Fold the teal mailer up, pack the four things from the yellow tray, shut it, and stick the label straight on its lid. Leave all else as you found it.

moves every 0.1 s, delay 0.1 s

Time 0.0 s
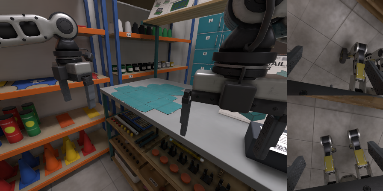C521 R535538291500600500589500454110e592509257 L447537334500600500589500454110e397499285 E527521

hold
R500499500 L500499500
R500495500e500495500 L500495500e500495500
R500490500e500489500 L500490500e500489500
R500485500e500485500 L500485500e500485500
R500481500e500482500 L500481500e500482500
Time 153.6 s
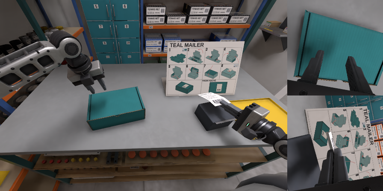C545 R579587332457513589497401514000e626516259 L454582344508598519595487527040e405540278 E485545

R458500527 L525503519490502507500
R451500526 L513501510
R446499527500499500500 L503500503
R444499527
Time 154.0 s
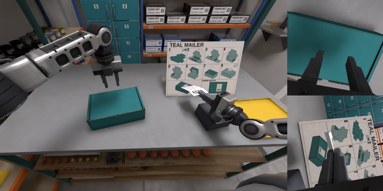C545 R561587346457513589497401514000e625528266 L465583352499600504597500526040e427535289 E485545

R445500526
R445500523
R444500516
R444500504
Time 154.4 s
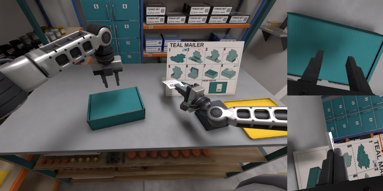C545 R537587357456513589497401514000e617546278 L465583352499600505597500526040e427535289 E485545

R444500493
R443500484e464528525
R442500480e459521529
R442500479e454514532
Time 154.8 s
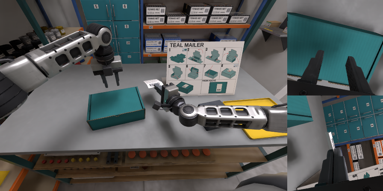C545 R512587355456514589497401514000e603560290 L465583352499600505597499526040e427535289 E485545

R443499478e450512529
R445499475500499500500e447509526
R446499471e444506523
R448499467e441505518
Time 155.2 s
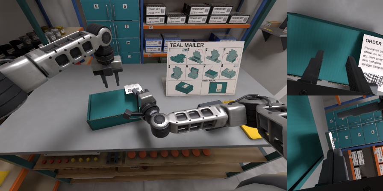C545 R487586345456513589497401513000e582566303 L465583352499600505597499526040e427535289 E485545

R457499469e449504510
R478500483e473501504
R495500496
hold
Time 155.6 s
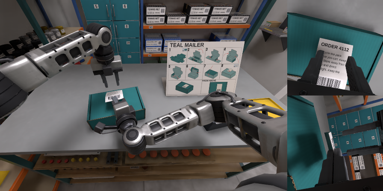C545 R470586334456513589497401513000e562567308 L465582352499600505597499526040e427535289 E485545

R500500500
R499503500 L499501500
R500510500501499500500 L500503500
R500518500 L500507500
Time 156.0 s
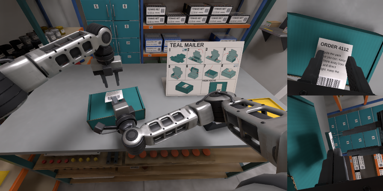C545 R469586334456514589497401513000e561567308 L465583352499600505597499526040e427535289 E485545

R501524500500500500500 L500512500
R500522500497500499500 L500516500
R500515500492500498500 L500518500
R500507500489500497500 L501519499
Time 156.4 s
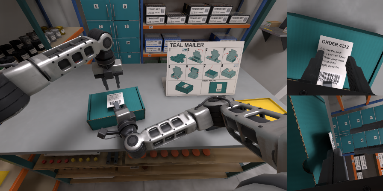C545 R470595334455515588496401514000e561571306 L465587352499600505597499526040e427538288 E485545

R500504500488500497500 L500518500
R500503500490500498500 L500519500
R500502500494500498500 L500522500
R500501500498500499500 L500521500
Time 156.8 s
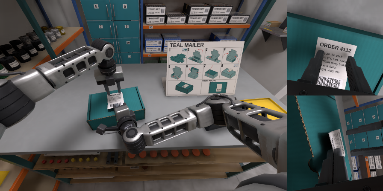C545 R469598334456530585492405530000e562569306 L465596352499600505597499526040e427542288 E485545

L500511500e500500500
Le500498501
hold
hold
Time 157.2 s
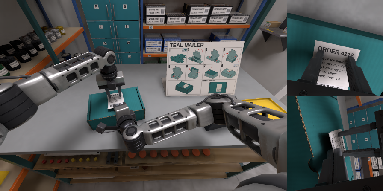C545 R469598334457532584492405532000e562569307 L465601352499600505597500526040e428543288 E485545

R500500500500500500513 L500503500500500500500
hold
R500501499
hold
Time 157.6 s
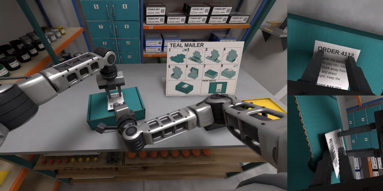C545 R469598334457532584492405531013e562569307 L465601352499600505597500526040e428543288 E485545

R500501499
R500500500
R500498500
R500497500
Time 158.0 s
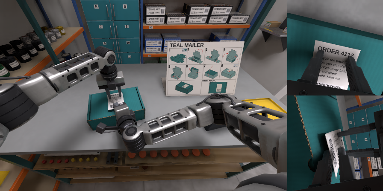C545 R469598334457532584492405531013e562569307 L465601352499600505597500526040e428543288 E485545

R502496498
R505497492
R507499487
R508499485
